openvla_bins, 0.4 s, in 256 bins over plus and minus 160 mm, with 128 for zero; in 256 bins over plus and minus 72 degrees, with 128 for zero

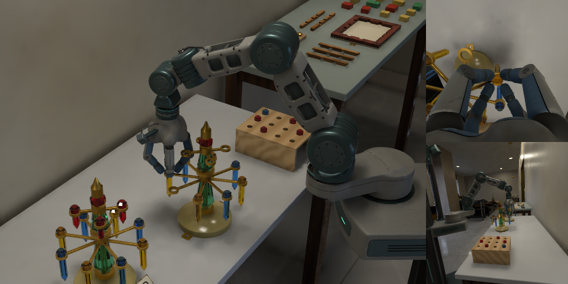R -116 67 1736, -1 85 53, -12 -53 84, 22, tips 0 -20 157, 21 0 157, 0 21 157, -20 0 158. Base. Camera 1142, 2 -85 -53

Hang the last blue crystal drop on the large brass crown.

128 124 125 128 128 128 49 128 126 128 130 128 128 128 129 128 126 128 128 128 128 128
